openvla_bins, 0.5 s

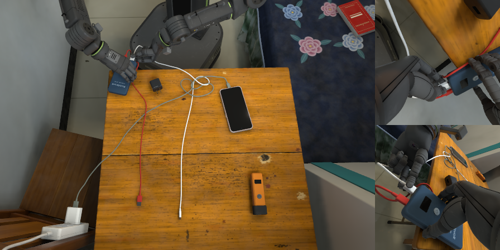R -227 -189 1006, 0 39 92, 96 27 -11, 63, tips 10 0 105, 15 76 106, 2 75 105, -11 77 102, -23 70 92. L -197 -250 1035, -99 15 3, -8 -37 -93, 0, tips 14 -31 104, 21 -44 106, 5 -43 105, -8 -37 47, -18 -35 43. Base. Camera 1551, 0 -34 -94

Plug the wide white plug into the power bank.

129 126 129 127 130 131 152 128 128 128 128 128 128 128 128 128 128 128 128 128 128 128 127 130 126 131 128 126 0 128 128 128 128 128 128 128 128 128 128 128 128 128 128 128 128 128 128
